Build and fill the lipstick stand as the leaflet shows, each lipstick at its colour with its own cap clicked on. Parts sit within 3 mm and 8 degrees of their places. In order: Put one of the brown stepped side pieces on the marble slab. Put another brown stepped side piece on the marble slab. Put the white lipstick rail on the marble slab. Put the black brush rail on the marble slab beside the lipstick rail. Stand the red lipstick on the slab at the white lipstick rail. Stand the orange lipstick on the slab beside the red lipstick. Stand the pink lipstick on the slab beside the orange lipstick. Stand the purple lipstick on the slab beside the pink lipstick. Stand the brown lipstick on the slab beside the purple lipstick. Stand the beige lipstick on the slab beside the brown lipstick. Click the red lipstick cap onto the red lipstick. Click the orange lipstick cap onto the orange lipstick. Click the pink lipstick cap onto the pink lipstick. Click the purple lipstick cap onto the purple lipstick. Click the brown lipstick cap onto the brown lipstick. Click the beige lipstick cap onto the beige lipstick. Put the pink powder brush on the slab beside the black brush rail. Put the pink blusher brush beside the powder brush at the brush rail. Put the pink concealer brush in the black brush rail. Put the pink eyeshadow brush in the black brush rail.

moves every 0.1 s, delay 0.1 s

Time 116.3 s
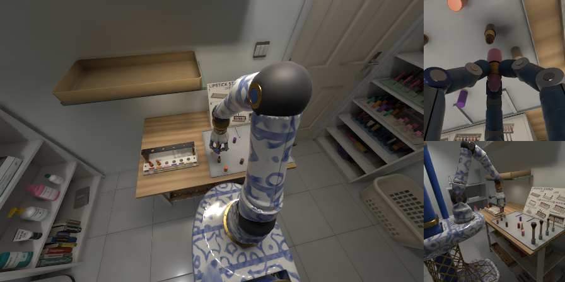C553 R510656353501600500431501572010t500487646i512507646m489506646e531534302 E489554

R444500494500517501500
R444500493500517501500
R445500493500517501500
R445500493500518501500
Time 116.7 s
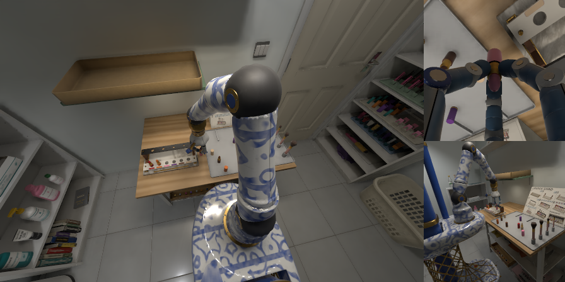C553 R486656351501600500452500588010t500487646i512507646m489506646e520536304 E489554

R445500494500518501500
R444500494500517501500
R444500494500517501500
R445502494500517501500
